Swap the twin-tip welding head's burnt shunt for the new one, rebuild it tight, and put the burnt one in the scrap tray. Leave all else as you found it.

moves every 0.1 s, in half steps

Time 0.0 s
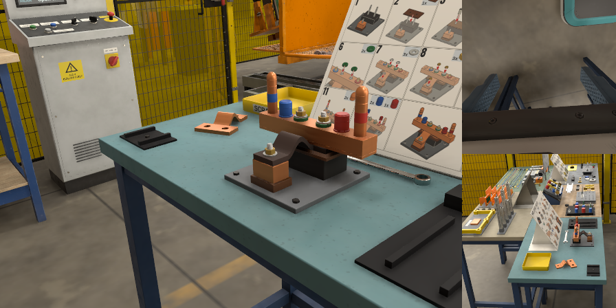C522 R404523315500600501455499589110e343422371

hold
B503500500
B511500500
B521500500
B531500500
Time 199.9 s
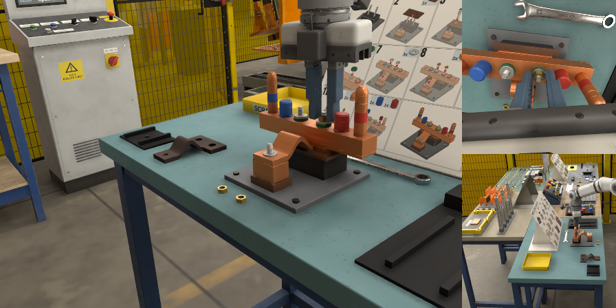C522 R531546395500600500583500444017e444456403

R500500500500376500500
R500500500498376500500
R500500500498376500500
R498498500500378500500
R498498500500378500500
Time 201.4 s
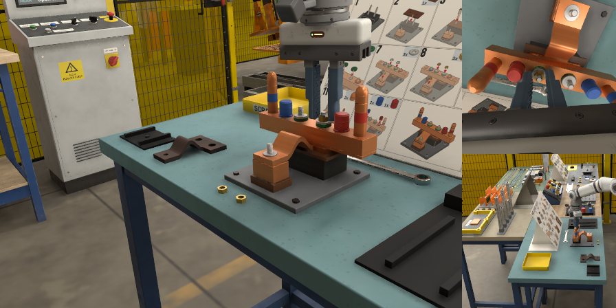C522 R531546395500600500411500545017e443456403

R500500500498378502500
R500500500498378500500
R498500500500376500500
R498500498500384500483
R500500498500426500500
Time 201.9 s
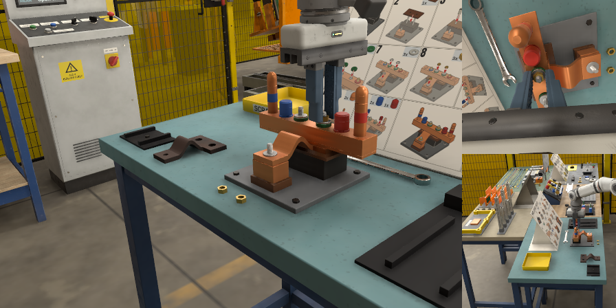C522 R531547395500600500416500445014e444456403

R500498500500470500500
hold
hold
hold
R500498500500546500500
R500498500500592500500
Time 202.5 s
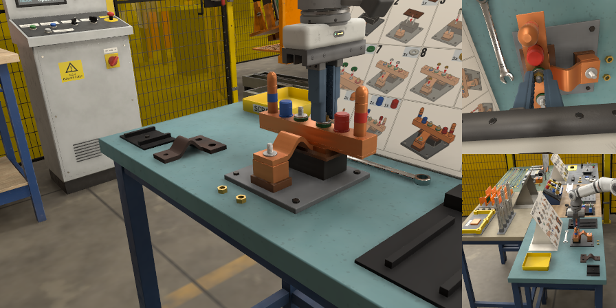C522 R531547395500600500414500450012e444456403

R500498500500616498500
R500498500500616498500
R500498500502618498500
R500498500502618500500
R500498500502618500500
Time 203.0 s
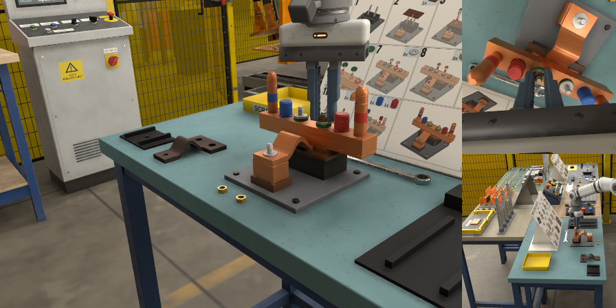C522 R531547395500600500412500548012e444456403

R500498500500618500500
R500498500500618498500
R500498500500616498500
R500498500502616498500
R500498500502618500500
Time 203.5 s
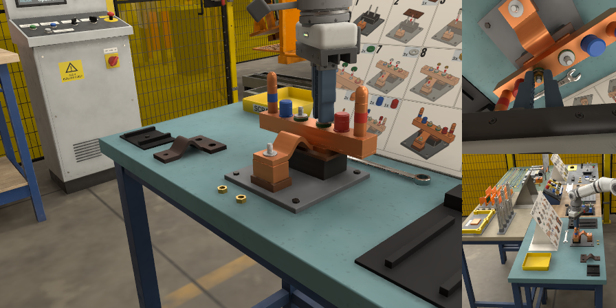C522 R531547395500600500497500600012e444456403

R502498500502618500500
R502498500502618500500
R502498500500618498500
R500498498500618498500
R500498498500616498500
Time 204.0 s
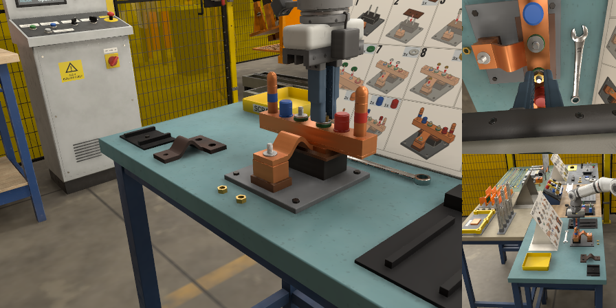C522 R531547396500600500585500553012e444456403

R500498498502616498500
R500498498502618498500
R500498498500616500500
R500498498500602500500
R500498498500586500500
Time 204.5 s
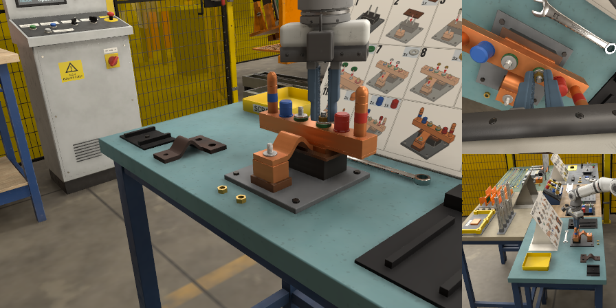C522 R531547396500600500591500459012e444456403

R500498498500578498500
R500498498500576498500
R500498498500576500500
R500498500500570500500
R500498500500546500500
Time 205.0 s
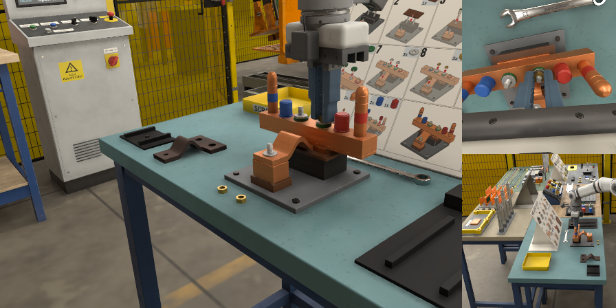C522 R531547395500600500552500415012e444456403

R500498500500520498500
hold
hold
R500498500500502500510
R500498500500502500505
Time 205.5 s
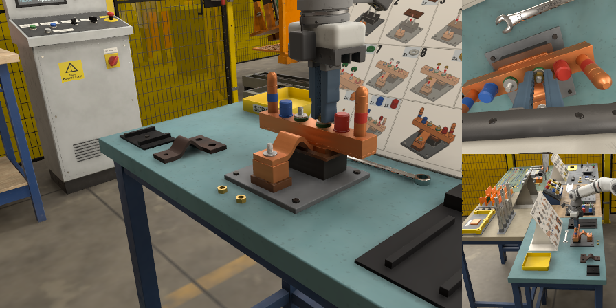C522 R531547395500600500540500408013e444456403

hold
hold
R498498500
R498484500
R496470499500492500500
R481470495500458500500
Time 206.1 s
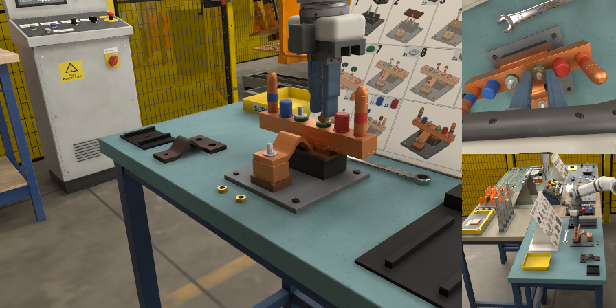C522 R531544395500600500541500409018e443455403

R462480490500420500506
R448492488500396502500
R446498488498388502500
R446506488498386500500
R446508488500386500500
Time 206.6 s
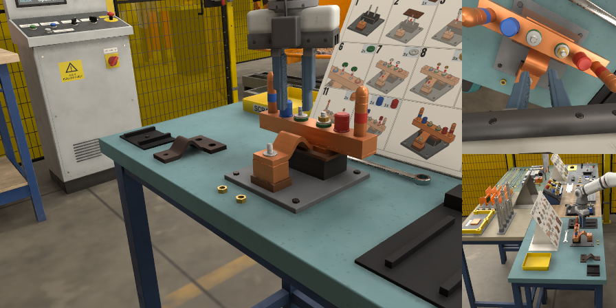C522 R520542393500600500592500462024e434445402

R444512488500386502500
R446516488498386502500
R448520490498386500500
R450522489500388500500
R452526489500388502500
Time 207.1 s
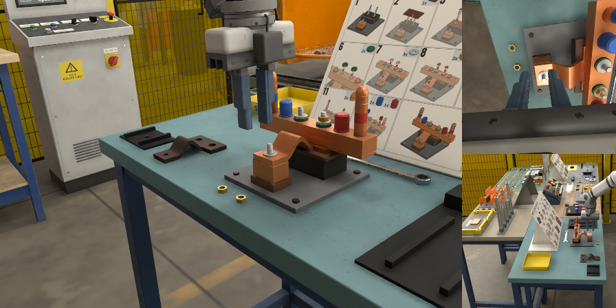C522 R505546390501600500576499565024e426439401

R454530489498386502500
R458536490498386500500
R462542492498386500500
R473548494500386502500
R479550495500390502500
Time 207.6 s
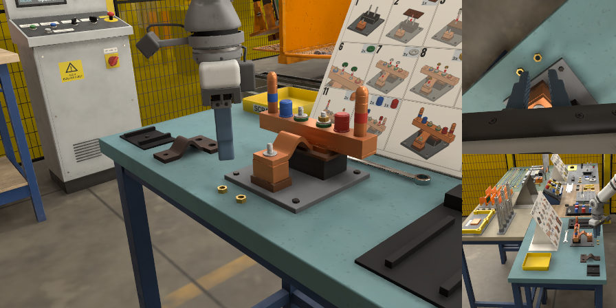C522 R495556387500600500485500599024e424438400

R488548498500408500500
R494540499498432500500
R500524500498462500500
hold
hold
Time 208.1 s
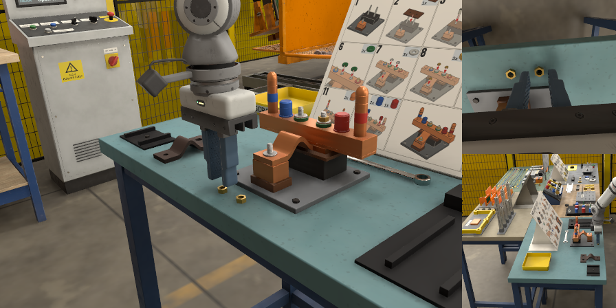C522 R494565387500600500438500579024e428441399

hold
R498508500
R498516500
R498522498
R500520498
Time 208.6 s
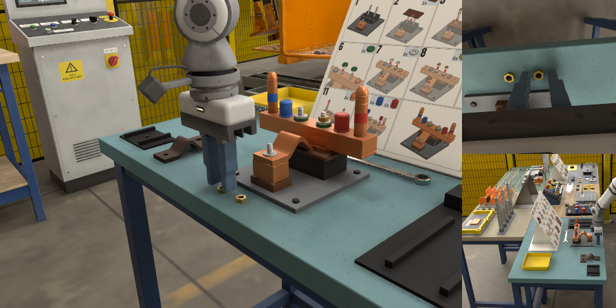C522 R493567387500600500439500579024e429442399

hold
R498504500
R498500500500502500476
hold
hold
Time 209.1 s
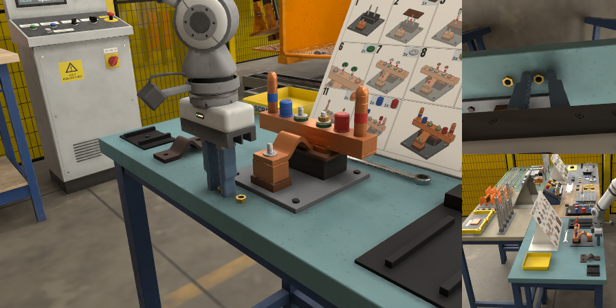C522 R493569387500600500439500579017e430442398

hold
hold
hold
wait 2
R502480502500478500500
R504458501500454500500
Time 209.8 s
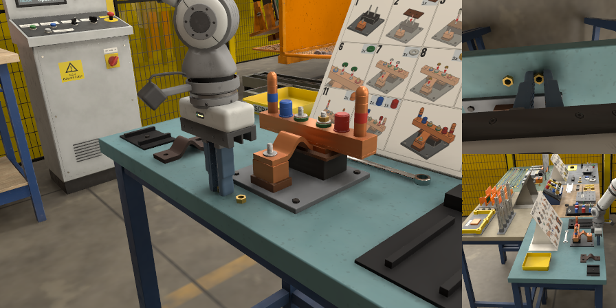C522 R493568387500600500439500579012e429442399

R511436506500424500500
R518428511500404500500
R533428517500394500500
R542432524500392500500
R553442528498392500500
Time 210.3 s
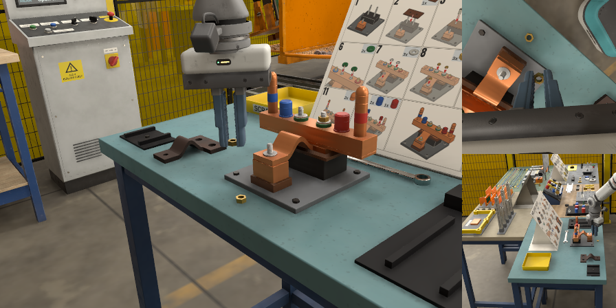C522 R500550390500600500400500505012e424438401

R560452533498392500500
R566464537500392500500
R568474538500392500500
R570482538500392500500
R566490537500398500500
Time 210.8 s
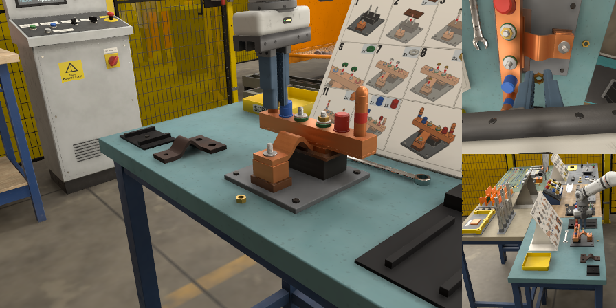C522 R516541400500600500438500421012e432443406

R551504529500420500500
R533514519500448500500
R515512508500474498500
hold
hold
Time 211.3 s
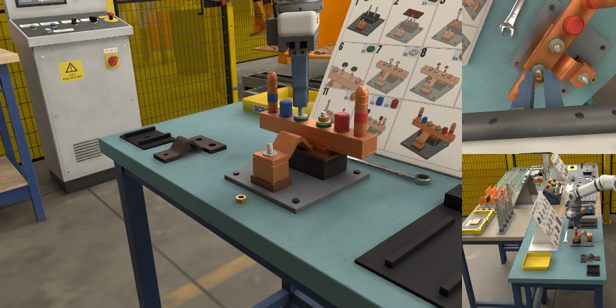C522 R524543404500600500476500403012e438449407

hold
R500508500
R500514500
R500512500
hold
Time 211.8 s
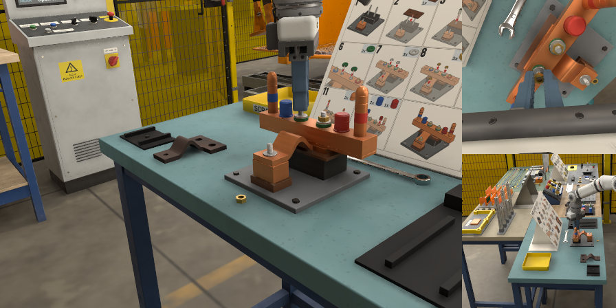C522 R524545404501600500476500403012e438449407

hold
hold
R500504500
R500508500500508502500
R500506498500546500500
R498502498502590500500
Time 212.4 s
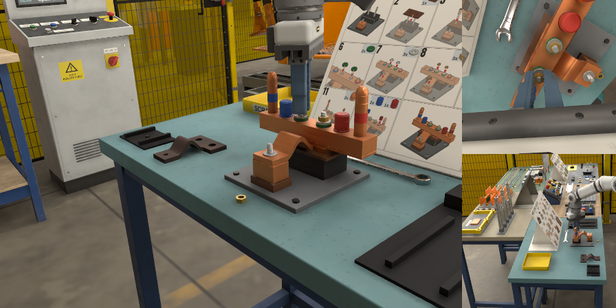C522 R524546404500600500465500407012e439450407

R498502498502614500500
R498502498500618500500
R498502498500620500500
R498502498502620500500
R498502498502620500500
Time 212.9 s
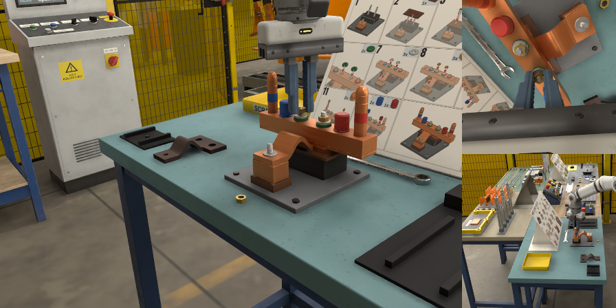C522 R524546404500600500400500492012e439450407

R498502498502620500500
R498502500500620500500
R498502500500620500500
R498502500502620500500
R498502500502620500500
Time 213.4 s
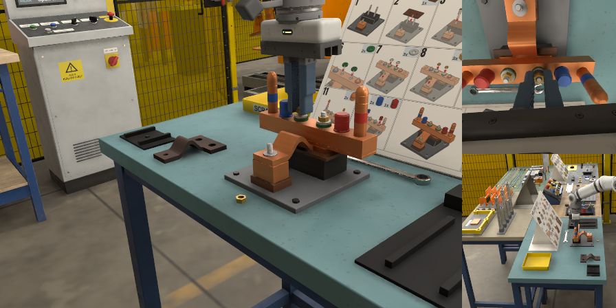C522 R524546404500600500444500583012e438450407

R498502500502620500500
R500502500502620500500
R500502500502620500500
R500502500500620500500
R500502500502620500500
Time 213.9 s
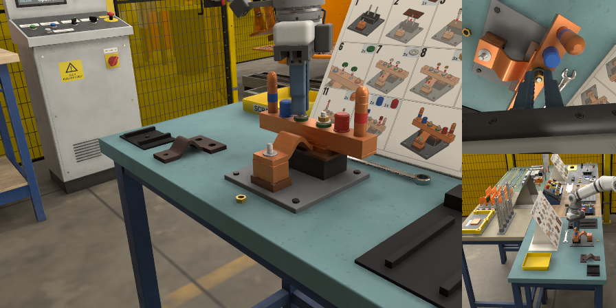C522 R524546404500600500534500594012e439450407

R500502500502618500500
R500502500502618500500
R500502500500620500500
R500502500500620500500
R500502500502620500500
